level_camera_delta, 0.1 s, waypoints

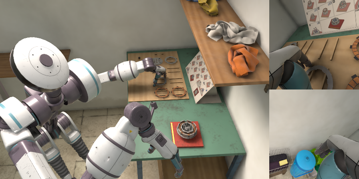R 83 893 507, 0 100 0, 75 0 -66, 119, tips 21 -14 152, 30 130 154, 6 130 155. L 151 1325 1470, 1 100 1, -68 1 -73, 81, tips 21 12 152, 21 -126 154, 8 -54 93. Base. Camera 1351, -3 69 72, 100 4 0

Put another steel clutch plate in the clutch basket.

R500500500500500500500t500500500 L500501500500500500491t500493501i500505501m500500498 B500500500
